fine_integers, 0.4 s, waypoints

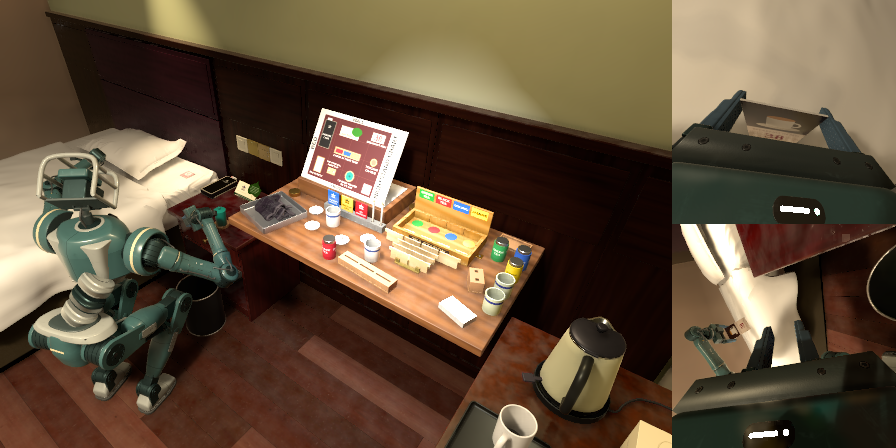R 445 -87 79, 34 76 -55, -21 -51 -83, 30. L 505 603 140, -31 66 -69, 91 42 0, 100. Base. Camera -946 -1268 1239, 78 24 -57, 30 -95 0
44538,-8715,7911,-21221,4371,-2459,2956,50500,60277,13955,-12887,-20240,-5496,9974,0,0,0

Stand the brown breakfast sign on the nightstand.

44536,-8717,7915,-21221,4371,-2459,2956,50520,60270,18002,-13108,-20159,-5623,9585,1,15,0
